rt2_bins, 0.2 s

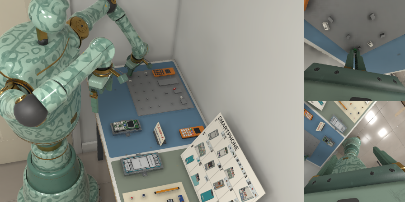R 348 -138 510, 0 0 -100, 0 -100 0, 110. L 199 579 26, -28 10 -95, -33 -94 0, 7. Base. Camera 761 -1052 1465, -18 70 -69, 95 31 7

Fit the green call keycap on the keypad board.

0 128 128 128 128 128 128 0 131 119 138 126 127 123 238 128 128 128
